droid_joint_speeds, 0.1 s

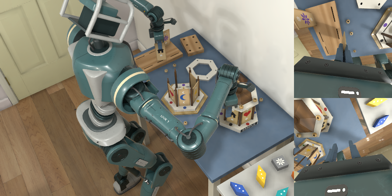R joints 108 89 -94 118 -84 102 -126, 340 -412 242, 0 0 -100, -42 -91 0, 36. L joints 112 42 -120 117 -84 72 42, 402 176 158, 3 4 -100, -47 -88 -5, 4. Torso joints 406. Base. Camera -323 -1111 1413, 28 61 -74, 84 -53 -12

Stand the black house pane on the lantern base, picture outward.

[0.00, 0.00, 0.00, 0.00, 0.00, 0.00, 0.00, 0.67, -0.03, -0.15, 0.04, 0.13, -0.19, -0.03, -0.36, 1.00, 0.000, 0.000, 0.000, 0.00]
